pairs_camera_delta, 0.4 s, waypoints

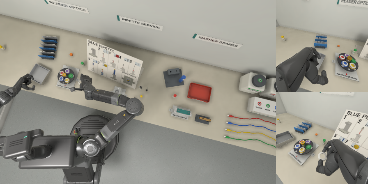R -415 -67 1243, -53 16 83, -2 -98 17, 16, tips 18 25 106, 17 68 108, 7 45 63, -10 42 56, -22 42 51. L -749 -69 1247, 63 -2 77, 27 94 -19, 28, tips 16 -17 107, 16 -77 108, 6 -43 74, -10 -40 66, -21 -39 60. Base. Camera 1357, 0 -18 -98

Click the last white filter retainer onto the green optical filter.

R: position x=-53 y=-35 z=+8 rotation rx=+0.2 ry=+0.0 rz=+0.2 grip=-15 thumb thumb_x=-2 thumb_y=+5 thumb_z=-2 index index_x=+1 index_y=-7 index_z=-3 middle middle_x=+0 middle_y=+0 middle_z=+0 ring ring_x=+0 ring_y=+1 ring_z=+0 little little_x=+0 little_y=+0 little_z=+0 | L: position x=-1 y=-1 z=+1 rotation rx=-0.1 ry=+0.1 rz=+0.0 grip=+1 thumb thumb_x=+1 thumb_y=+1 thumb_z=+0 index index_x=+0 index_y=+0 index_z=+0 middle middle_x=+0 middle_y=+0 middle_z=+0 ring ring_x=+0 ring_y=+0 ring_z=+0 little little_x=+0 little_y=+0 little_z=+0
